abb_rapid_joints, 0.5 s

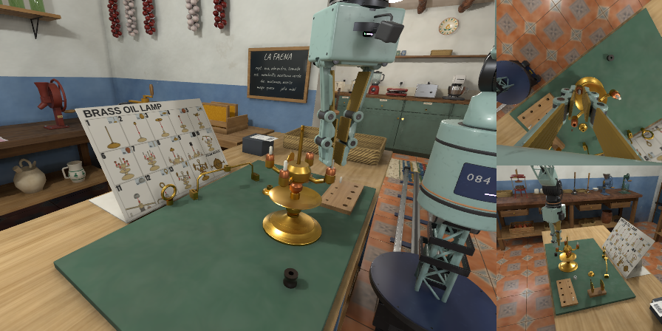R joints 28 37 102 0 41 -73, 707 -364 217, 0 0 -100, 70 -71 0, 17. Torso joints 162. Camera 1180 -260 355, -79 -50 -35, -55 84 3
MoveAbsJ [28.3,37.0,102.2,-0.1,40.9,-72.9], vmax, fine, tool0;
g_MoveTo 17.0;
Set_torso [162.0];

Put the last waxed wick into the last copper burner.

MoveAbsJ [31.5,32.9,110.0,0.0,37.1,-76.3], vmax, fine, tool0;
g_MoveTo 20.0;
